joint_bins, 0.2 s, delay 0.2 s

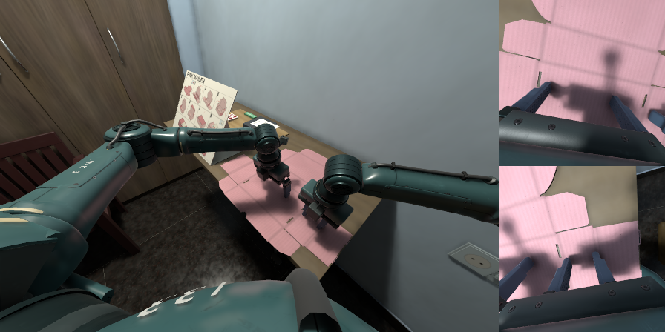R joints 85 32 -96 115 73 -83 118, 410 -79 18, 17 1 -98, -55 -83 -11, 40. L joints 81 27 -90 93 74 -74 33, 514 53 17, 22 -15 -96, -57 -82 0, 110. Torso joints 368. Base. Camera 108 24 440, 73 21 -65, 28 -96 0

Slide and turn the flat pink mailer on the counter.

129 136 127 130 128 131 109 92 127 125 128 131 125 124 146 255 128 128 128 128
